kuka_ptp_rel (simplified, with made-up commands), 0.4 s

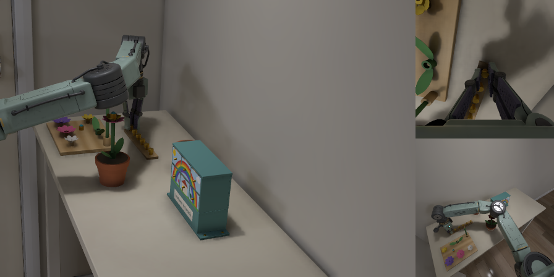R joints 1 107 -93 83 108 -90 140, 657 380 33, 0 0 -100, 85 52 0, 14. Torso joints 568. Base. Camera 541 -1390 746, 19 90 -39, 98 -17 8

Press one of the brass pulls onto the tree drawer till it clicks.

PTP_REL {A1 1.68, A2 1.82, A3 2.63, A4 -0.10, A5 1.50, A6 -2.71, A7 -0.93}
GRIP(0.3)
